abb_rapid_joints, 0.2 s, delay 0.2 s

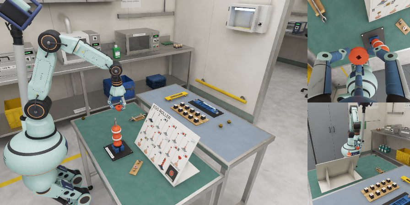R joints 20 7 109 4 55 117, 393 -140 262, 1 1 -100, -76 -65 -1, 47, tips 0 -32 146, 27 16 146, -28 16 146. Torso joints 262. Base. Camera -50 -1179 902, 49 72 -48, 83 -56 1
MoveAbsJ [20.1,7.4,109.0,4.3,55.3,116.7], vmax, fine, tool0;
g_MoveTo 47.3;
Set_thumb [0.0,-31.7,146.2];
Set_index [27.3,15.7,146.3];
Set_middle [-27.6,15.8,146.3];
Set_torso [262.2];
Set_base [0.0,0.0,0.0];

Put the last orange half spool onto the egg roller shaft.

MoveAbsJ [32.7,3.8,111.0,4.9,57.8,121.2], vmax, fine, tool0;
g_MoveTo 32.4;
Set_thumb [0.0,-26.4,144.7];
Set_index [19.6,11.7,144.2];
Set_middle [-19.8,11.8,144.1];
